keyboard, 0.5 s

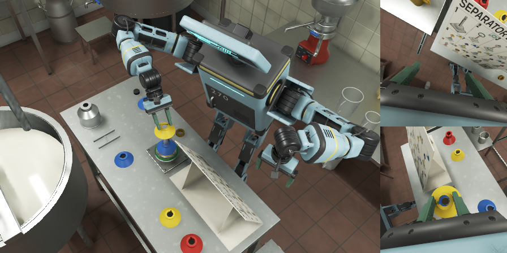R -98 1170 902, 26 82 -51, -89 0 -46, 42. L 306 1078 612, 0 100 0, -79 0 61, 110. Base. Camera 1411, 1 79 61, 100 -1 0

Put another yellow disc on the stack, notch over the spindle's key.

R> d1 f49 x13
